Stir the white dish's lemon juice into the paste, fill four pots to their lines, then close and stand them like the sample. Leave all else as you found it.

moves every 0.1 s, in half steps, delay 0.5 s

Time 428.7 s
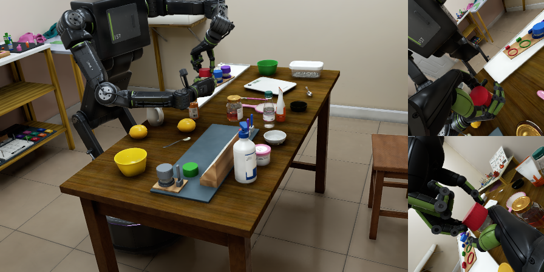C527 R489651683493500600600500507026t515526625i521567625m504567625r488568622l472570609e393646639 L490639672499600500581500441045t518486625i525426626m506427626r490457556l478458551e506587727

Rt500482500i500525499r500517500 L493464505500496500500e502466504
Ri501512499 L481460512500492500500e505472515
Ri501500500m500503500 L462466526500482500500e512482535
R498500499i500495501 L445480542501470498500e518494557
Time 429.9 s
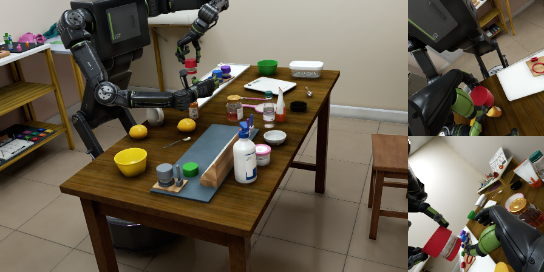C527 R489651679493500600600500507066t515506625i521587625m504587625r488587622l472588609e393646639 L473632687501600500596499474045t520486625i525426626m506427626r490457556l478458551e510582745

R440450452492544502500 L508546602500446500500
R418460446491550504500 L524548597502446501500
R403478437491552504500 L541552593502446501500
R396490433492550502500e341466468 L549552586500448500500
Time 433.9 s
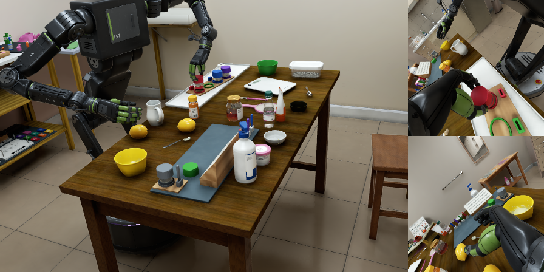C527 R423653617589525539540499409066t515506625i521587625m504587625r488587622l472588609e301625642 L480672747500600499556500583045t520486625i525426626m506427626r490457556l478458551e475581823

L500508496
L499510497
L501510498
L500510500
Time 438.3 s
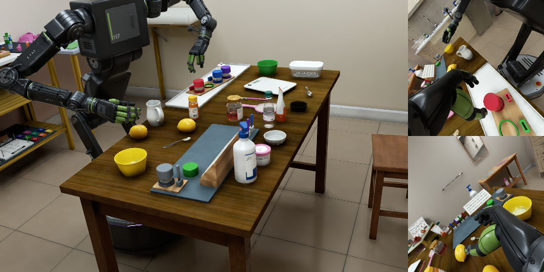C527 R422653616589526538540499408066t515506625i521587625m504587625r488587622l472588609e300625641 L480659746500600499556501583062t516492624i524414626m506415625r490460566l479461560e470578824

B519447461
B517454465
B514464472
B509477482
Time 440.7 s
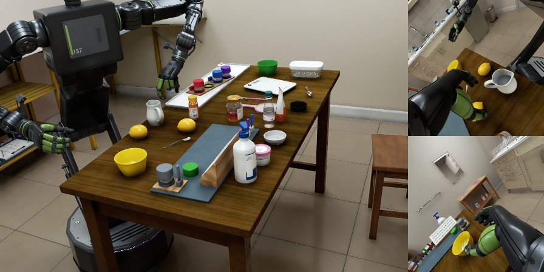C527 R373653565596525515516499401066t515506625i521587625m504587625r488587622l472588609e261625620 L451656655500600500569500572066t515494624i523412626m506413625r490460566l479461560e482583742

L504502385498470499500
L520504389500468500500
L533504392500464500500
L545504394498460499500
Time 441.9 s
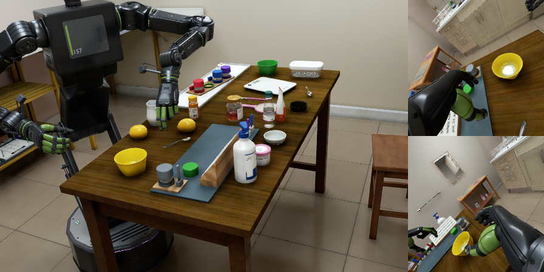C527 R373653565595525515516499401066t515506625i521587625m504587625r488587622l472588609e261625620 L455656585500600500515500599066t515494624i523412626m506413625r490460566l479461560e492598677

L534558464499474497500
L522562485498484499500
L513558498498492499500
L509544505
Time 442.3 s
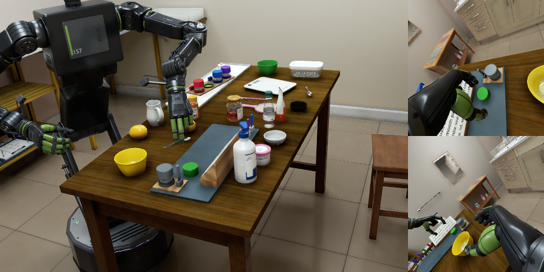C527 R373653564596525515516499401066t515506625i521587625m504587625r488587622l472588609e261625620 L467659561500600501482499598066t515494624i523412626m506413625r490460566l479461560e484599660

L504528505
L502514504
L501504503
hold
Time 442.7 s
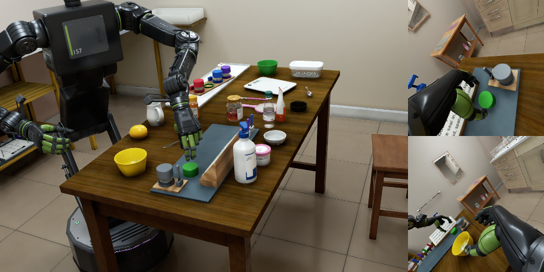C527 R373653564596525515516499401066t515506625i521587625m504587625r488587622l472588609e261625620 L473671553500600500466500594066t515494624i523412626m506413625r490460566l479461560e476606650

hold
hold
hold
hold
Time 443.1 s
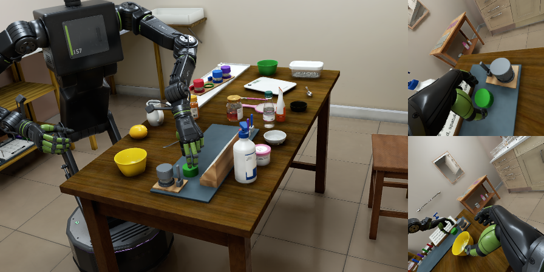C527 R373653565596525515516499401066t515506625i521587625m504587625r488587622l472588609e261625620 L473676553500600500465500594066t515494624i523412626m506413625r490460566l479461560e474609650

L501496505
hold
hold
hold
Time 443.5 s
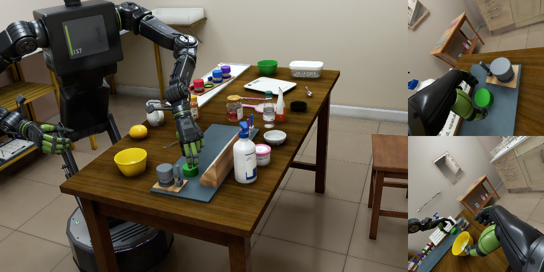C527 R373653565596525515516499401066t515506625i521587625m504587625r488587622l472588609e261625620 L473676553500600500465500594066t515494624i523412626m506413625r490460566l479461560e474609650

L501498503
hold
hold
L502508501t500497500m500501500
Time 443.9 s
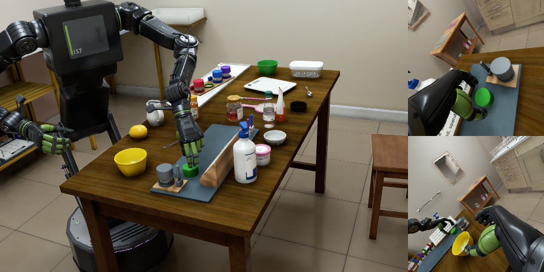C527 R373653564596525515516499401066t515506625i521587625m504587625r488587622l472588609e261625620 L474676553500600500465500594066t515494624i523412626m506413625r490460566l479461560e475609650

L504518498t501490500i500503500m500505500r500500498l500500498e490502490
L504526498t500496500i500501500m500502500r500501500l500501500
L503528499t500502500i500501500m501500500r500500501
L501528503r500500501l500500501
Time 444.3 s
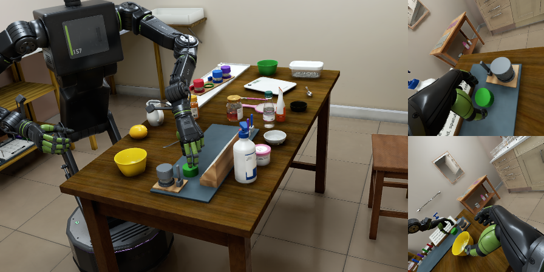C527 R373653564596525515516499401066t515506625i521587625m504587625r488587622l472588609e261625620 L474676553500600500465500594066t515494624i523412626m506413625r490460566l479461560e475609650

L501518503m500499500
L499508502
hold
hold
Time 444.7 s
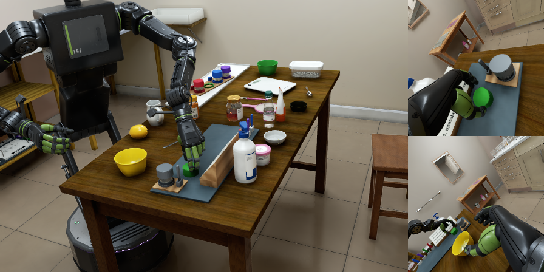C527 R373653565596525515516499401066t515506625i521587625m504587625r488587622l472588609e261625620 L474680553500600500465500594057t515487624i523414626m506416625r490460565l479461559e473610649

L501498503
Lt500495500i500504500m500505500
hold
Lt500495500m500505500
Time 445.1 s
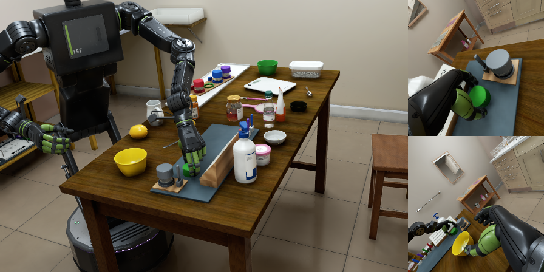C527 R373653565596525515516499401066t515506625i521587625m504587625r488587622l472588609e261625620 L474685553500600500465500594063t515492624i523414626m506415625r490460566l478461560e471612648

Lt500496500i500504500m500505500
Lt500496500i500504500m500505500
Lt500496500i500505500m500505500
Lt500501500i501505500m500499500
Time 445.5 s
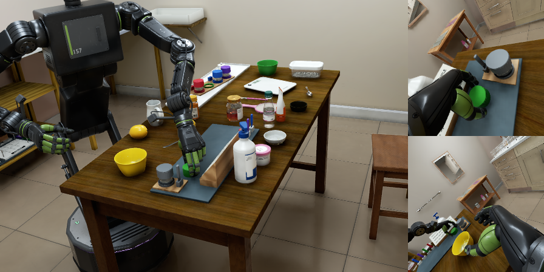C527 R373653565596525515516499401066t515506625i521587625m504587625r488587622l472588609e261625620 L474685553500600500465500594058t515490624i523416626m506417625r490460566l478461560e471613648

Li500506500m500499500
Lt500492499i500503499m500504499
Lt501477496i499508498m500511497r500500497l501500498
Lt503465492i499514497m500516496
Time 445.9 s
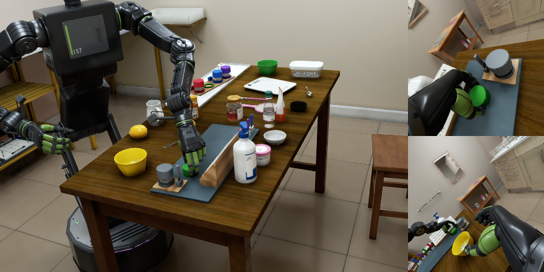C527 R373653565596525515516499401066t515506625i521587625m504587625r488587622l472588609e261625620 L474685553500600500465500594050t515486625i523421626m506422625r490460566l478461560e471613648

Lt503465491i498516497m500517495r500500497l501500497
Lt503465490i498518496m500518494r500500497
Lr500500497l501500497
Lr500500497
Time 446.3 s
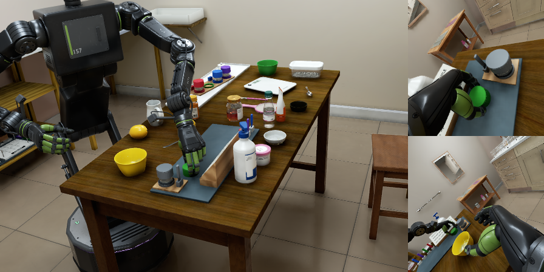C527 R373653564596525515516499401066t515506625i521587625m504587625r488587622l472588609e261625620 L474685553500600500465500594048t515486624i524423626m506423625r490460566l478461560e471613648

Lm499518495r500500497l500500498
Lr500499497l500500498
L501496503
L501488503t503466490r500499498l500499498
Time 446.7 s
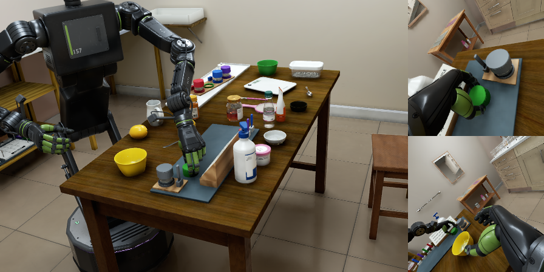C527 R373653564596525515516499401066t515506625i521587625m504587625r488587622l472588609e261625620 L474685553500600500465500594045t515484624i524423625m506424625r490460562l479461557e471613648

L501476503
L499460502
L502444501r499499499l500499499
L502426501
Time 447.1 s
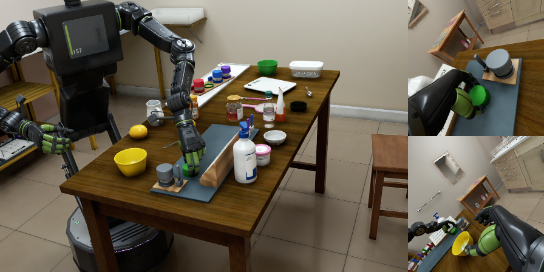C527 R373653565596525515516499401066t515506625i521587625m504587625r488587622l472588609e261625620 L474685553500600500465500594045t515483624i524423625m506424625r490460558l479461553e471613648

L501414503e523456504
L501408503r500498499l500499500e521452503
L499412502502500501500e515456502
L499430502e509466501
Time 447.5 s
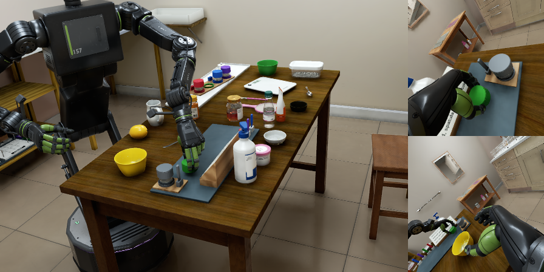C527 R373653564596525515516499401066t515506625i521587625m504587625r488587622l472588609e261625620 L474679553500600500465500594045t515483624i524423625m506424625r490459557l479460552e473611649

L501450503
L502472501
hold
hold
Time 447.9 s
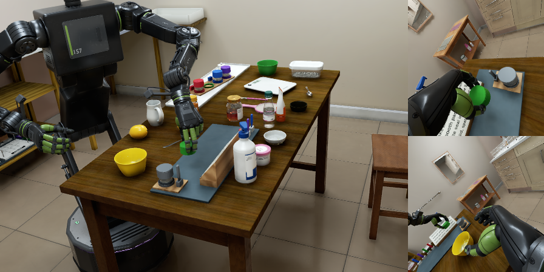C527 R373653565596525515516499401066t515506625i521587625m504587625r488587622l472588609e261625620 L474661553500600500465500594045t515483624i524423625m506424625r490457556l478459551e478602651

hold
B499502505
B497506518
B495512536
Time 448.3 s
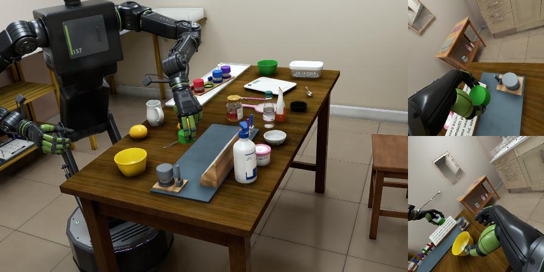C527 R373653565596525515516499401066t515506625i521587625m504587625r488587622l472588609e261625620 L474652553500600501465499594045t515483624i524423625m506424625r490457556l478458551e479597651

B492518552
B490521560
B490520559
B492517552
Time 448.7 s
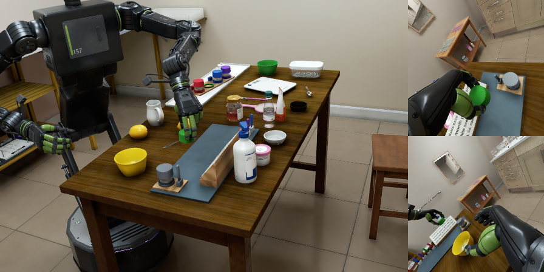C527 R374653565595525516517499401066t515506625i521587625m504587625r488587622l472588609e261625620 L475652553500600501465499594045t515483624i524423625m506424625r490457556l478458551e479597651

B495512537
B497506518
hold
hold
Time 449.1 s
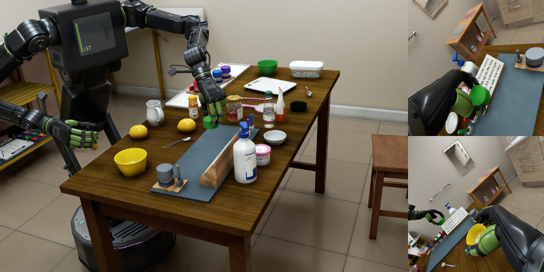C527 R393653573592525529530499405066t515506625i521587625m504587625r488587622l472588609e274626613 L495652576500600501452499588045t515483624i524423625m506424625r490457556l478458551e485597674

hold
hold
hold
hold
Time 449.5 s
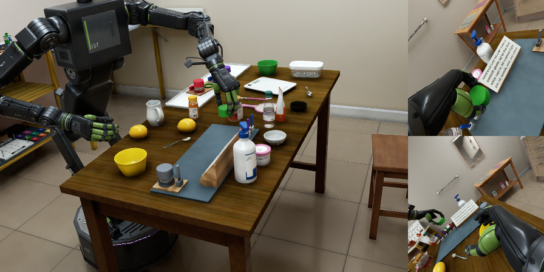C527 R407653583588526539541499409066t515506625i521587625m504587625r488587622l472588609e284625607 L508652597500600500442499582045t515483624i524423625m506424625r490457556l478458551e487597693

hold
hold
hold
Le496520500
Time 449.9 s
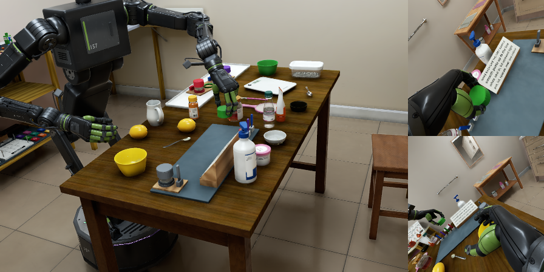C527 R407653582589525539541499409066t515506625i521587625m504587625r488587622l472588609e284625607 L507652596500600501443499582045t515483624i524423625m506424625r490457556l478458551e487597692

Le491538499
Le487550499
Le484550495
Le481550493
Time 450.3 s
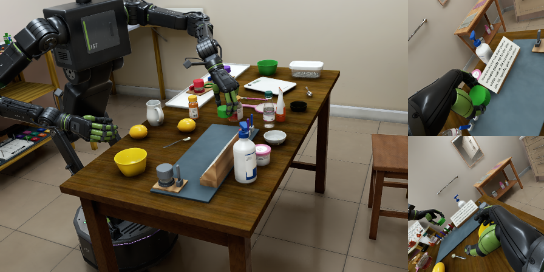C527 R407653582589525539541499409066t515506625i521587625m504587625r488587622l472588609e284625607 L508652596500600501442499582045t515483624i524423625m506424625r490457556l478458551e487597692

L499498502e477548491
Le474548489
Le473544487
L498498503e470544485
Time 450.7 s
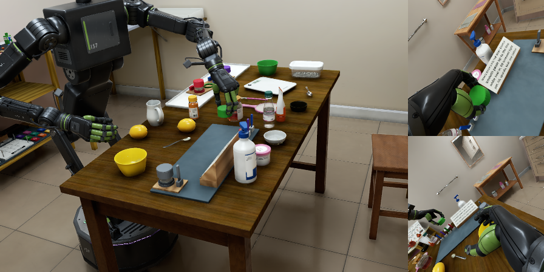C527 R407653582588525539541499409066t515506625i521587625m504587625r488587622l472588609e284625607 L508652596500600501442499582045t515483624i524423625m506424625r490457556l478458551e486603693

Le469540482
L499498502e465536480
Le463534476
Le459532474
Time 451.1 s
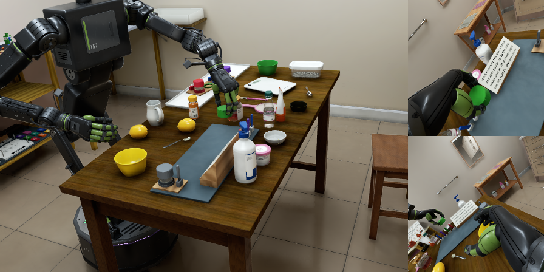C527 R407653582588525539541499409066t515506625i521587625m504587625r488587622l472588609e284625607 L508652596500600501442499582045t515483624i524423625m506424625r490457556l478458551e481614691

Le466524478
hold
Li497519496m501518494
hold
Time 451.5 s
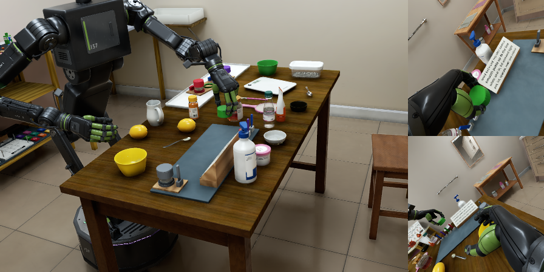C527 R407653582589525539541499409066t515506625i521587625m504587625r488587622l472588609e284625607 L508652596500600501442499582045t515483624i524423625m506424625r490457556l478458551e474622688

hold
L500496504
L503494523
L508490546e518510541
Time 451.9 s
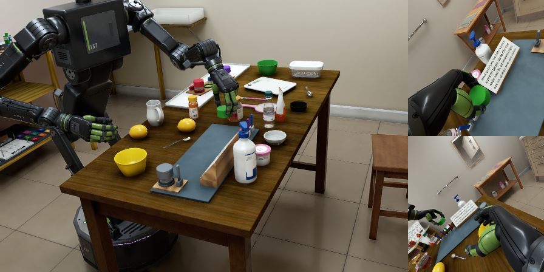C527 R407653582589525539541499409066t515506625i521587625m504587625r488587622l472588609e284625607 L508652596500600501442499582045t515483624i524423625m506424625r490457556l478458551e468627684

L512486574500498500500e531512566
L516482597500496500500e527516581
L520480613499494502500e521520588
L521478619499494502500
